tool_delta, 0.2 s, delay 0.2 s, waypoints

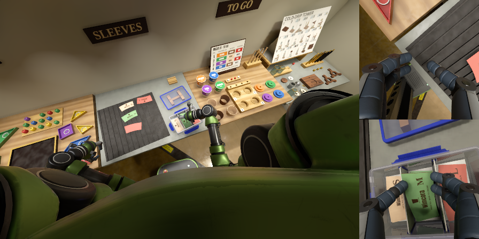R 39 795 394, -31 85 43, 91 13 39, 37, tips 0 -27 145, 12 27 147, -12 27 147. L -472 714 116, -17 98 7, 37 -1 93, 25, tips 0 22 146, 12 -20 147, -12 -21 147. Base. Camera 866, 0 91 41, 100 0 0

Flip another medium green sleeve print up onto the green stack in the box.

R500500500500500500507t500496501i500504500m500503500 L500500500500500500499t500500500i500500500m500500500 B500500500
